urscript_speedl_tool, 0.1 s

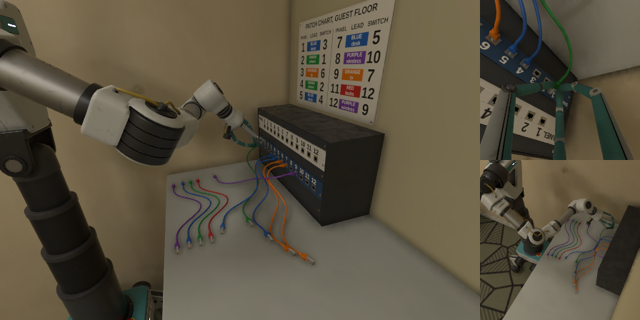R 41 315 884, 49 75 44, -64 -3 77, 7, tips 0 -20 198, 4 2 200, -4 1 200. Base. Camera 1262, -3 40 92, 100 6 0

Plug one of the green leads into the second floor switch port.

speedl(in_tool([0.027, -0.014, 0.072, 0.08, -0.07, 0.01]), a=5)
rq_move(238)
set_thumb([0.000, 0.000, 0.000])
set_index([0.000, 0.000, 0.000])
set_middle([0.000, 0.000, 0.000])
set_base([0.000, 0.000, 0.00])
